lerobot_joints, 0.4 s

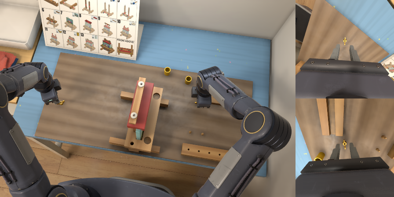R joints 16 57 19 83 -49 51 -69, 546 -216 43, 0 0 -100, -99 -15 0, 30. L joints 7 37 -17 102 -15 36 -69, 447 351 90, 0 0 -100, 86 50 0, 30. Torso joints 548. Base. Camera 110 -91 1166, 34 7 -94, 18 -98 -1
{"right_j1.pos": 15.8, "right_j2.pos": 57.4, "right_j3.pos": 19.1, "right_j4.pos": 83.0, "right_j5.pos": -49.0, "right_j6.pos": 51.0, "right_j7.pos": -68.8, "right_grip.pos": 27, "left_j1.pos": 7.3, "left_j2.pos": 36.7, "left_j3.pos": -17.4, "left_j4.pos": 101.6, "left_j5.pos": -14.5, "left_j6.pos": 36.2, "left_j7.pos": -69.2, "left_grip.pos": 28, "t1.pos": 548.5, "forward.pos": 0.0, "left.pos": 0.0, "turn_left.pos": 0.0}

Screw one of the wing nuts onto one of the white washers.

{"right_j1.pos": 15.9, "right_j2.pos": 58.9, "right_j3.pos": 18.3, "right_j4.pos": 82.7, "right_j5.pos": -49.7, "right_j6.pos": 49.5, "right_j7.pos": -68.4, "right_grip.pos": 27, "left_j1.pos": 7.3, "left_j2.pos": 36.7, "left_j3.pos": -17.4, "left_j4.pos": 101.6, "left_j5.pos": -14.5, "left_j6.pos": 36.2, "left_j7.pos": -69.2, "left_grip.pos": 28, "t1.pos": 548.5, "forward.pos": 0.0, "left.pos": 0.0, "turn_left.pos": 0.0}
